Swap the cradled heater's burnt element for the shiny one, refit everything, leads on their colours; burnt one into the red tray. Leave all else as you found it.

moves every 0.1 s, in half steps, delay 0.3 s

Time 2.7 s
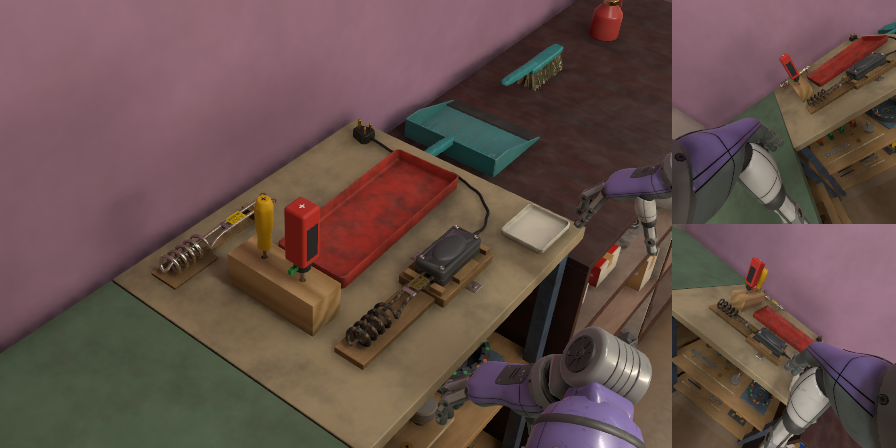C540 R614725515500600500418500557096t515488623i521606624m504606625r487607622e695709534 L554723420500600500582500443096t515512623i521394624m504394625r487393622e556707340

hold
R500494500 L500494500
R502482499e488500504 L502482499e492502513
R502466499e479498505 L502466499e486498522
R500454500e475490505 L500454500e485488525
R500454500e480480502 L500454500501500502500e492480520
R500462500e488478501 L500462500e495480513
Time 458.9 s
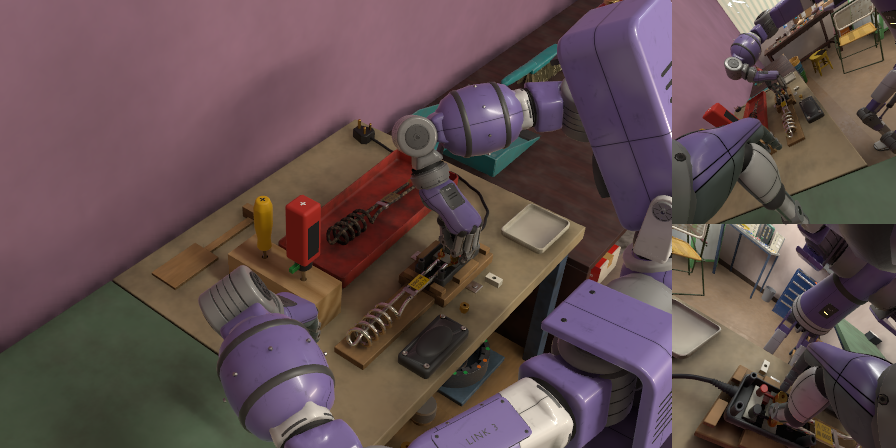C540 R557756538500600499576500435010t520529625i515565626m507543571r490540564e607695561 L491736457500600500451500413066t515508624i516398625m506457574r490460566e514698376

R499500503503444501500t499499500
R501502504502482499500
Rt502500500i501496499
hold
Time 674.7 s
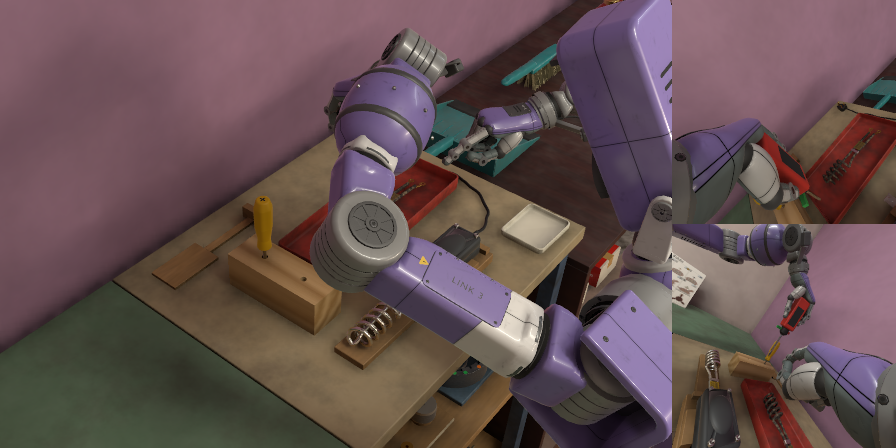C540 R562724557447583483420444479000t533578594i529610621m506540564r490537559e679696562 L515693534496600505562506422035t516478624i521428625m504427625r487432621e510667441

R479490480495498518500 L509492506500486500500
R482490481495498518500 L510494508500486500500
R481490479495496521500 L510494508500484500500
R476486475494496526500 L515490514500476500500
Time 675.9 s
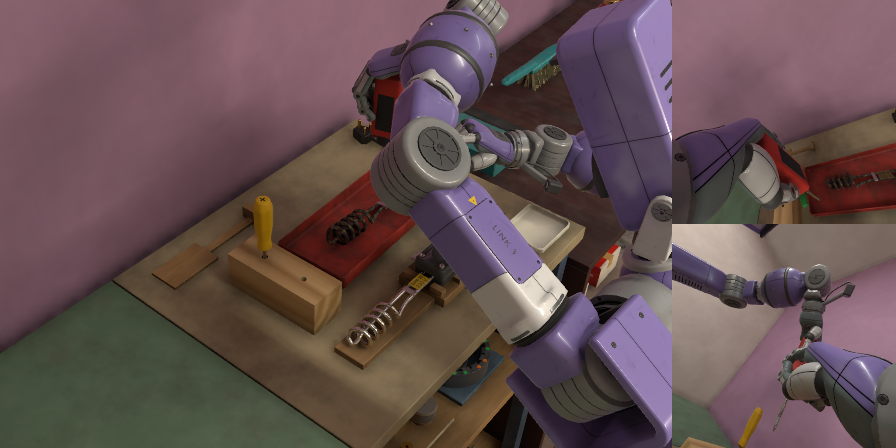C540 R544714540413538468464408486000t533578594i529610621m506540564r490537559e666733559 L525687544495600501595506469035t516478624i521428625m504427625r487432621e528656463

hold
hold
R495500513
R488502528e483510500
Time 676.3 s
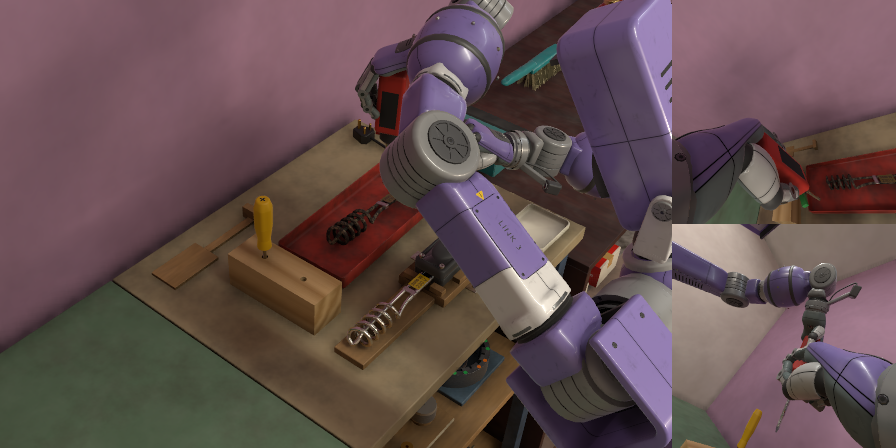C540 R544714540413538468465407487000t533578594i529610621m506540564r490537559e665734558 L526687544495600501596505474035t516478624i521428625m504427625r487432621e531656466

R480502531e473516499
R477502523e471516500
R479500515e474512501
R484500509e480508499
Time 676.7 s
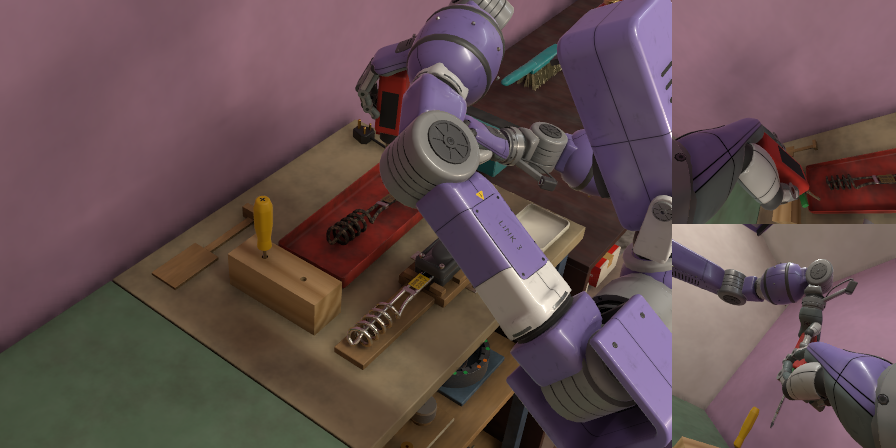C540 R543714544413538468465407487000t533578594i529610621m506540564r490537559e664735558 L526687544495600501596506474035t516478624i521428625m504427625r487432621e531656466

R486498505e483506500
R486500505e484506501
R489500502e488504501
R499500498499500498500 L500498500500498500500
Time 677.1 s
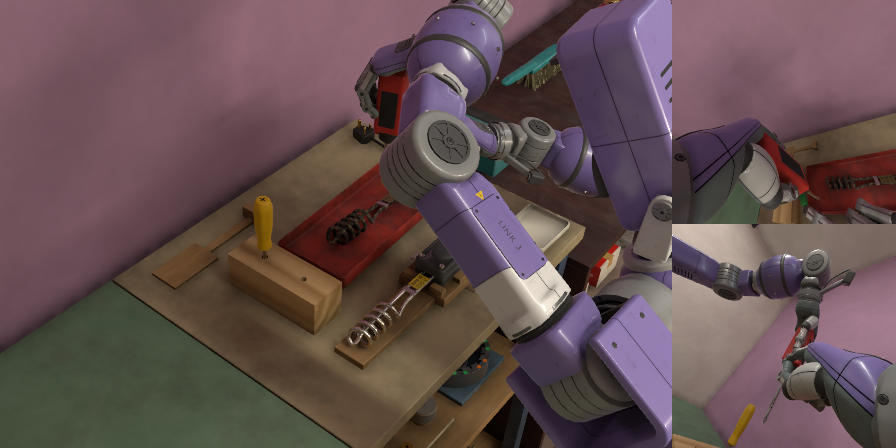C540 R538714547413538468465407486000t533578594i530610621m506540564r490537559e658738558 L525687544494600501596506474035t515478624i522428625m504427625r487432621e531656466

R514500495
R526502492e524510489
R535500491e529518482
R535500491e529516482
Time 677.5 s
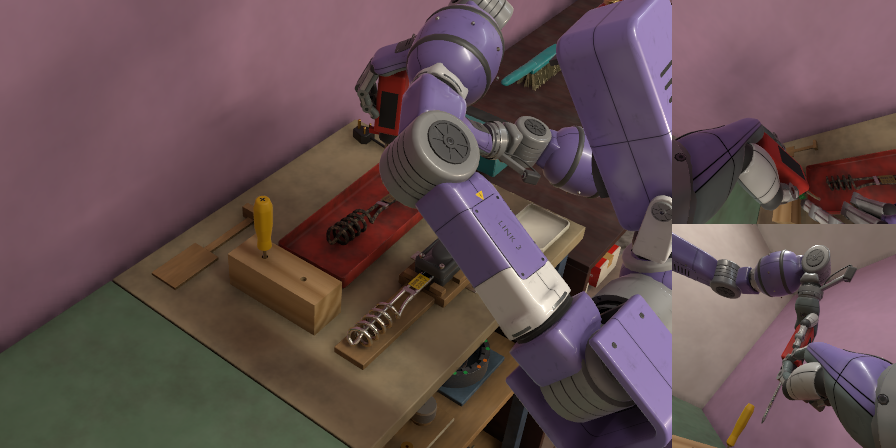C540 R537714547413538468465407487000t533578594i529610621m506540564r490537559e656739558 L526687544494600501597506475035t515478624i522428625m504427625r487432621e531656466

R524500493
hold
hold
hold
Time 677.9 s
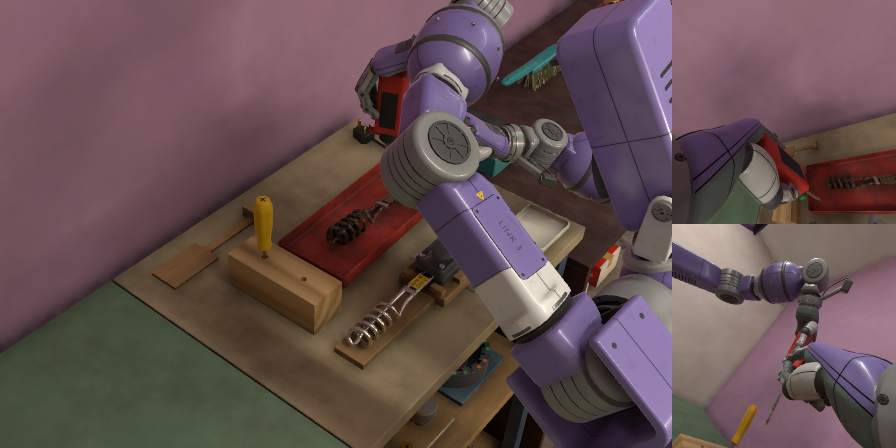C540 R544714545413538468464407487000t533578594i529610621m506540564r490537559e662741555 L526687544495600501597506475035t515478624i522428625m504427625r487432621e531656466

R518492505
R539486514501500497500e529496492
R554492526504502485500e554462504
R561506536507504468500
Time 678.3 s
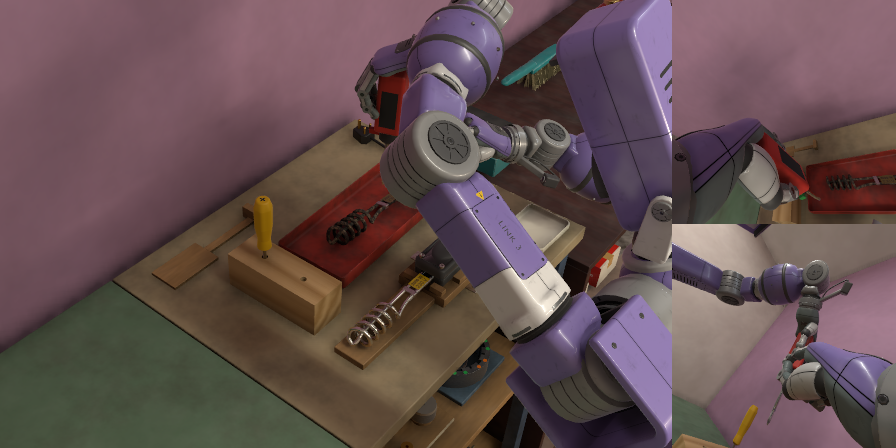C540 R545714545413538468464407487000t533578594i529610621m506540564r490537559e663742555 L526687544495600501597506475035t515478624i522428625m504427625r487432621e531656466

R557520541513506452500
R548534542515506441500 L502498499500502500500
R545540544516508438500 L507504495500508500500
R546542546516508438500 L509512492500516500500e485496481
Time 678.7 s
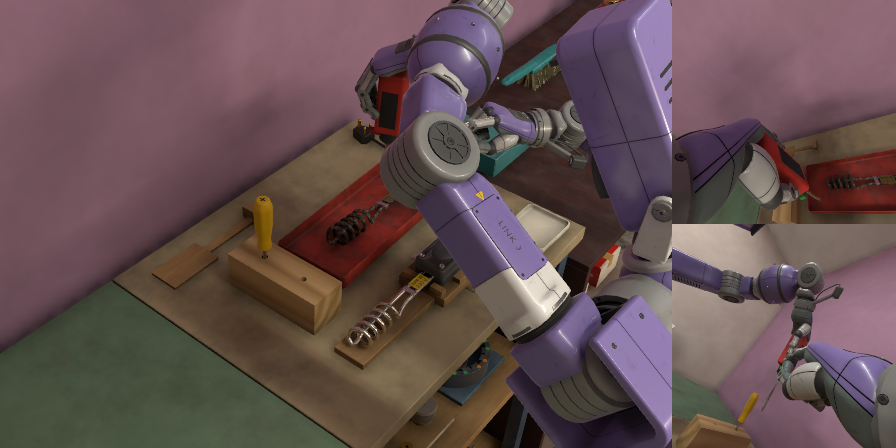C540 R557714552420553472449415484000t533578594i529610621m506540564r490537559e673733556 L526687544495600501597506475035t515478624i522428625m504427625r487432621e531656466

R546544546516508435500 L516518489500526500500
R543546545516508435500 L523524484499534498500
R538542542515508441500 L528530481499540498500t504444468m501520492r502508498
R536538538514508447500 L530532480499544498500
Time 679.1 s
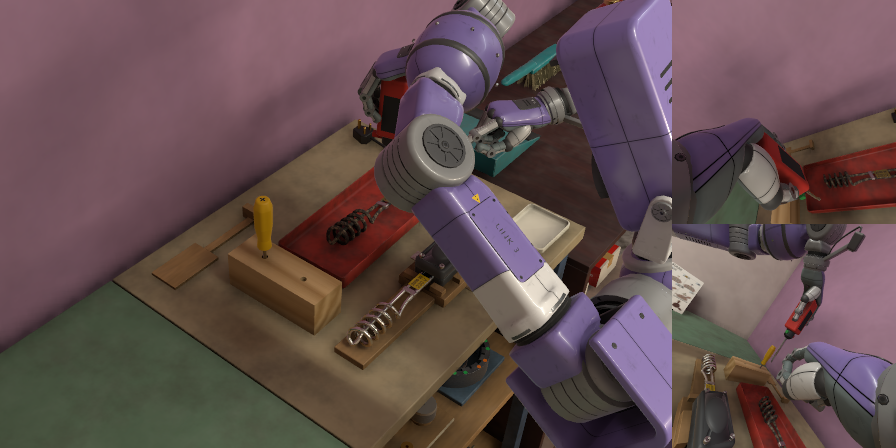C540 R568725562451586484417449479000t533578594i529610621m506540564r490537559e681711560 L527689543494600502594506467035t515478624i522428625m504427625r487432621e529656464

R529530531511506456500 L531532478500546500500
R519520521508504470500 L530532480499544498500
R511512509506502484500 L530534480499544498500e466524465
L530534480499544498500e472522470
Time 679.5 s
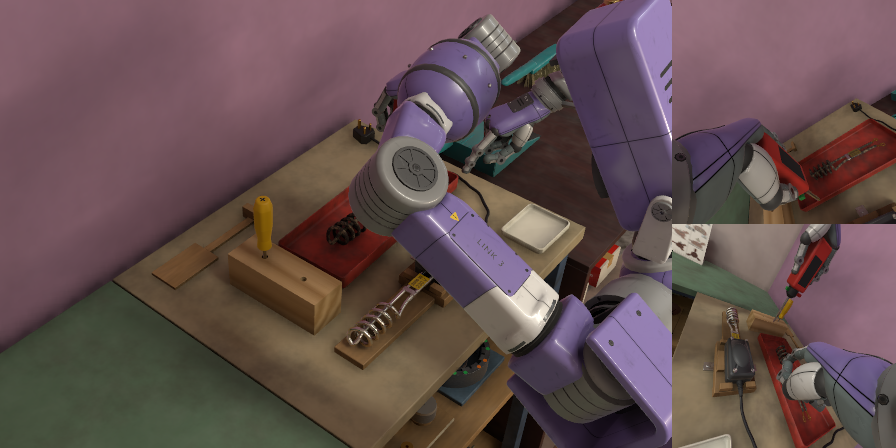C540 R577734572490599497402489481000t533578594i529610621m506540564r490537559e675710563 L533696540496600503580505440035t514478624i522429625m505427625r488432621e522659457

L528532481499542498500e473526472
L525532483499536498500e475530478
L515536490499522498500t508444468m500521492e482526488
L508538497500510500500e489518495
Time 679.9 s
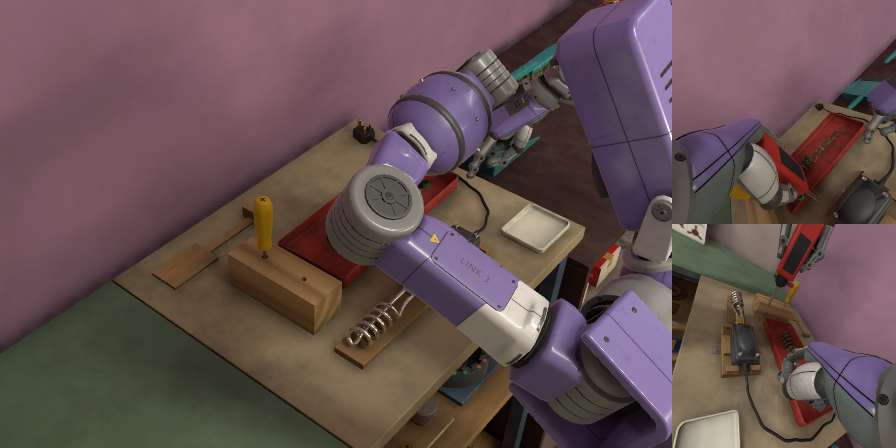C540 R580736574500600500402500482000t533578594i529610621m506540564r490537559e671710564 L540704535497600503555504417035t513478624i522429625m505427625r488432621e515664450

L502528499500504500500
hold
hold
hold
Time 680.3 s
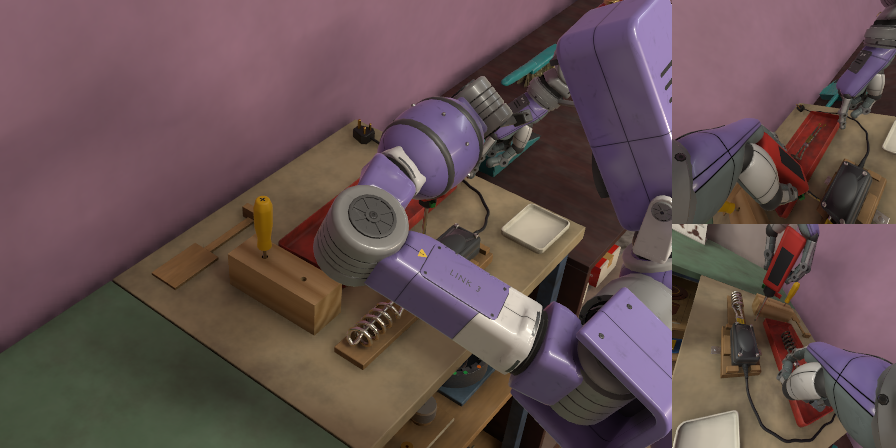C540 R580736574500600500402500482000t533578594i529610621m506540564r490537559e671710564 L543712533498600504542504410035t514478624i522429625m505427625r488432621e511670447

L502500499
L503506498499498498500
L504516495
L502524496500498500500
L500526500
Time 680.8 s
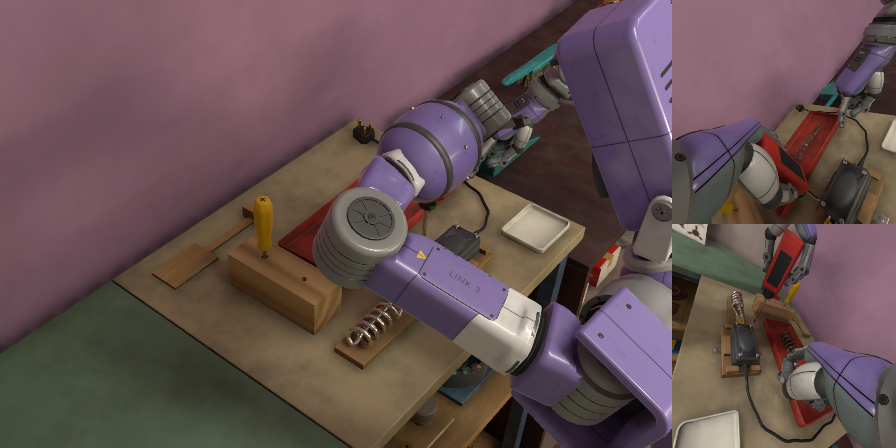C540 R580736574500600500402500482000t533578594i529610621m506540564r490537559e671710564 L543712533498600504542504409035t514478624i522429625m505427625r488432621e510671447

L500522500
L502522499
L500518500t509444468
L498516501t509444466m500519493r500508498
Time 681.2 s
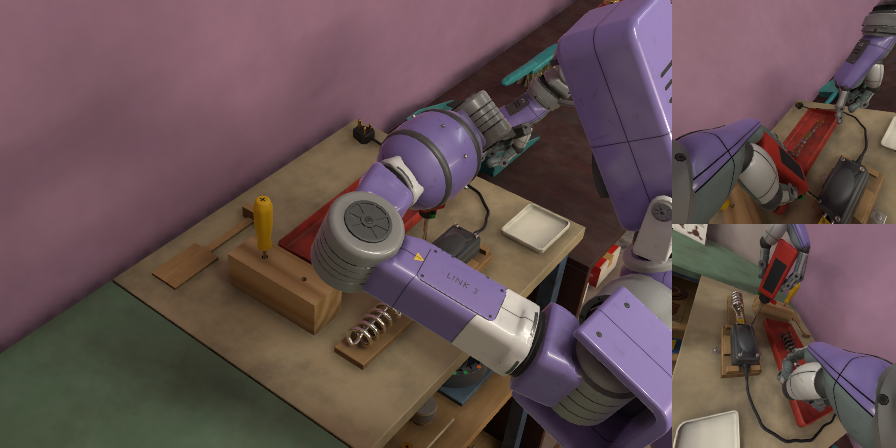C540 R580736574500600500402500482000t533578594i529610621m506540564r490537559e671710564 L543716533498600504544504410035t514478624i522429625m505427625r488432621e510673447

L498514501
L500512500
hold
hold
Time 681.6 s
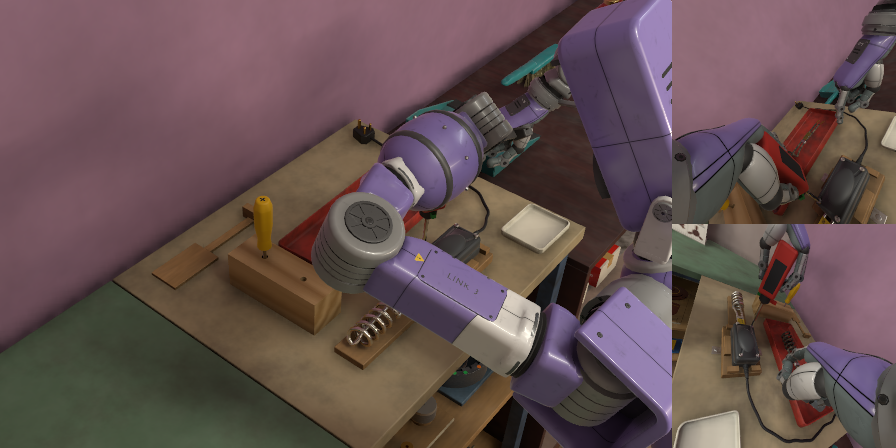C540 R580736574500600500402500482000t533578594i529610621m506540564r490537559e671710564 L544716533498600504544505410035t515478624i522429625m505427625r488432621e510673448

hold
Lt508444467r501504499
hold
hold
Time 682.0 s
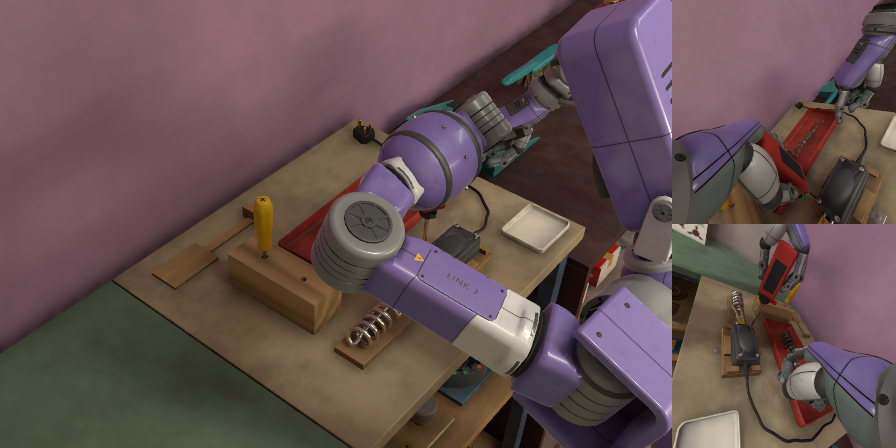C540 R580736574500600500402500482000t533578594i529610621m506540564r490537559e671710564 L544717533498600504544504410035t515478624i522428625m505427625r487435621e510673448

hold
hold
L499512498
hold
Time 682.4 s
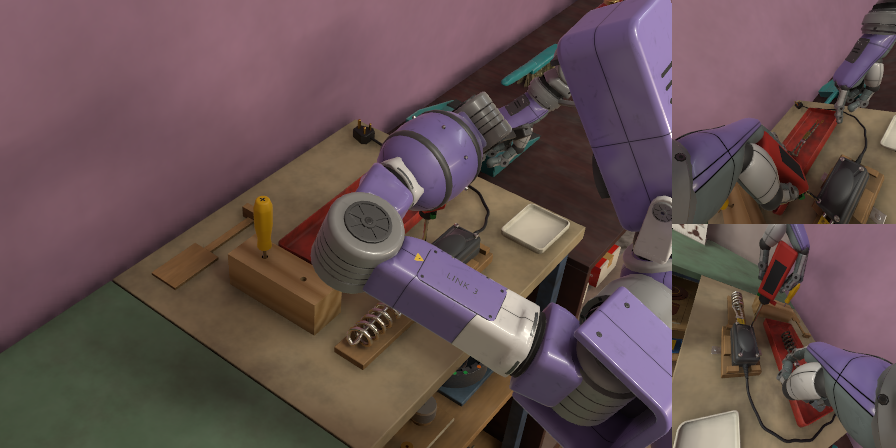C540 R580736574500600500402500482000t533578594i529610621m506540564r490537559e671710564 L544717533498600504544504410035t515478624i522428625m505427625r487435621e510673448

hold
hold
hold
hold
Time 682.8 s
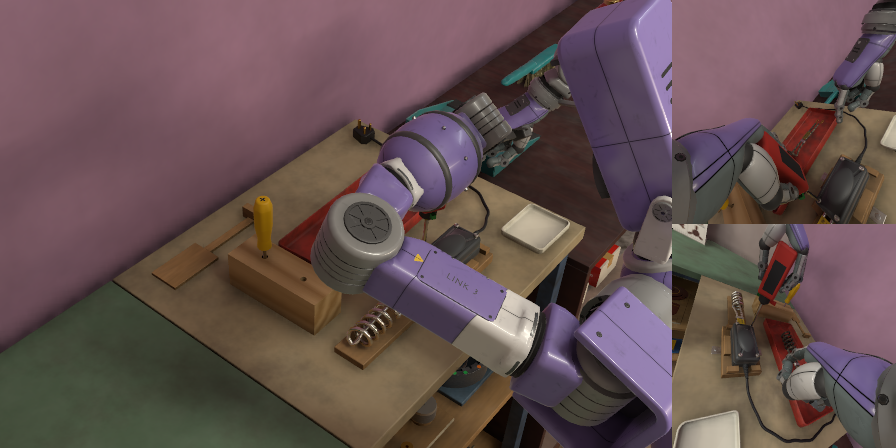C540 R580736574500600500402500482000t533578594i529610621m506540564r490537559e671710564 L544717533498600504544504410035t515478624i522428625m505427625r487435621e510673447

hold
L498512501
hold
Lt507444467
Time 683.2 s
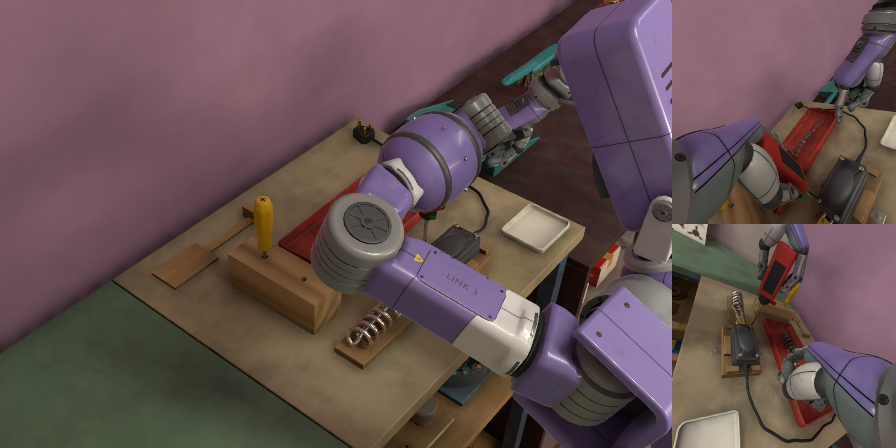C540 R580736574500600500402500482000t533578594i529610621m506540564r490537559e671710564 L544717533498600504544504410035t515478624i522428625m505427625r487434621e510673447

hold
hold
hold
hold
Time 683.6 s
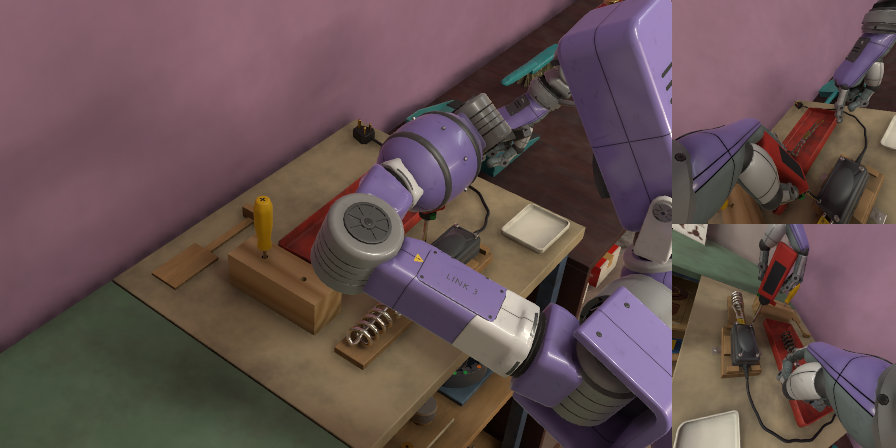C540 R580736574500600500402500482000t533578594i529610621m506540564r490537559e671710564 L544717533499600504544504410035t515478624i522428625m505427625r487434621e510673448

L500512500
hold
hold
hold
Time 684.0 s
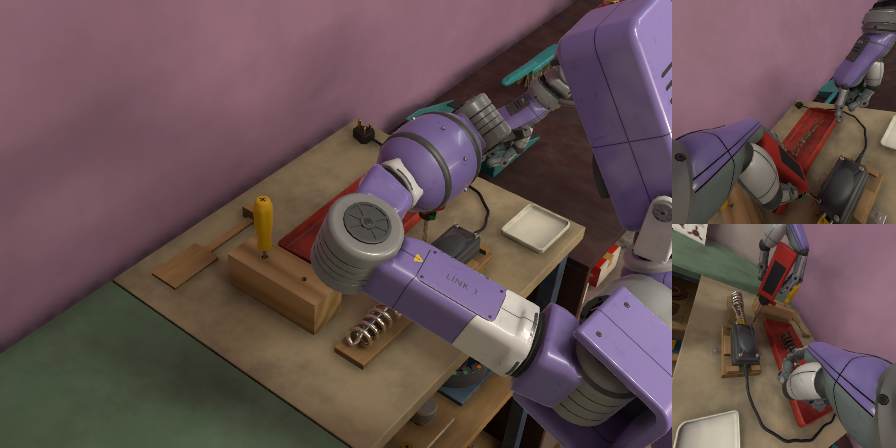C540 R580736574500600500402500482000t533578594i529610621m506540564r490537559e671710564 L544717533499600504544504410035t514478624i522428625m505427625r487434621e510673448

hold
hold
Lt504444467r501501500
Li499536485r501497501
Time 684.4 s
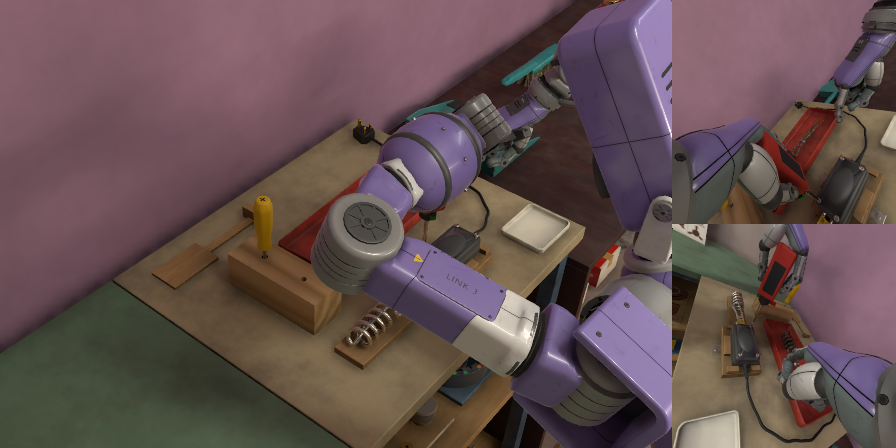C540 R580736574500600500402500482000t533578594i529610621m506540564r490537559e671710564 L544717533499600504544504410035t515478624i522428625m505427625r487435621e510673448

Lr501493502
L501512502
Lt497444467m501516495
hold
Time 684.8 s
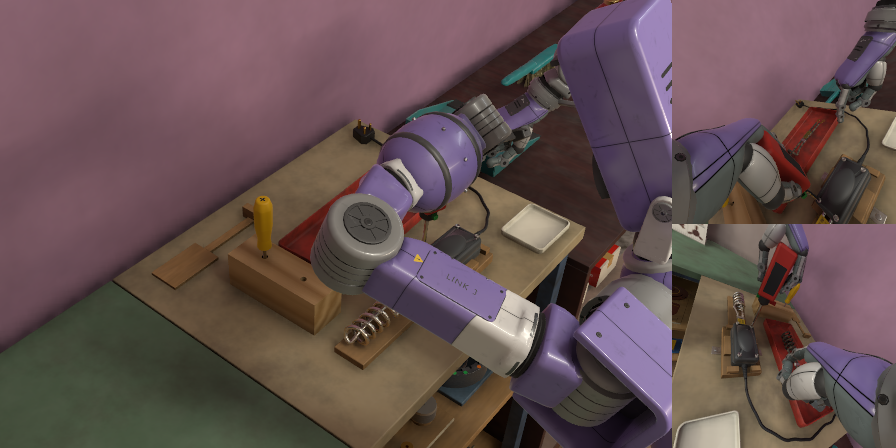C540 R580736574500600500402500482000t533578594i529610621m506540564r490537559e671710564 L543717533499600504545504411034t520478624i520428625m504429624r487438620e510673448

Lt495444467
hold
hold
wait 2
L501508502500502500500
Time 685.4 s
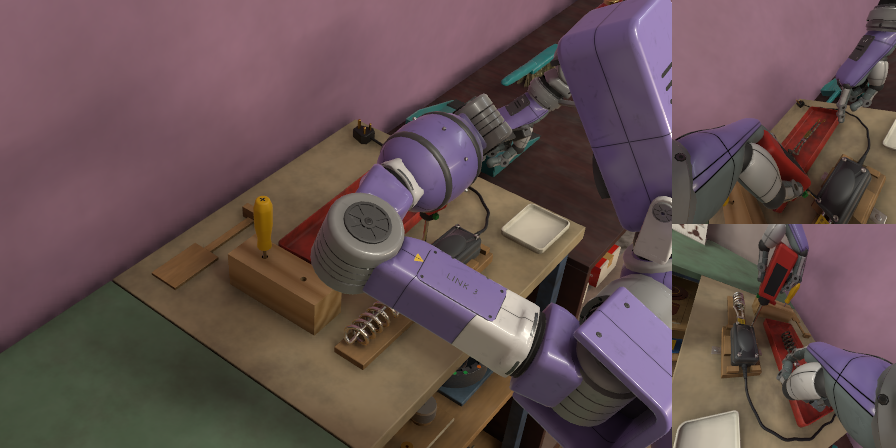C540 R580736574500600500402500482000t533578594i529610621m506540564r490537559e671710564 L543717533499600504546504411034t522477624i519427625m504429624r487438620e510673448

L501502502500492500500
L501496502500486500500
L498492501500484500500
L498488501500484500500t497445467m501518493r502496501
L500488500500482500500r502499500
